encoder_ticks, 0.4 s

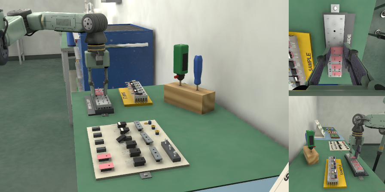R joints -87 98 84 132 80 89 43, 558 123 822, 0 0 -100, -100 -4 0, 33. Torso joints 596. Base. Camera 499 -941 1130, 20 93 -30, 98 -22 -1
1059,3163,3005,3548,2960,3061,2532,33,596,0,0,2048

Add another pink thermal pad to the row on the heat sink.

1059,3157,3021,3550,2975,3052,2531,30,596,0,0,2048
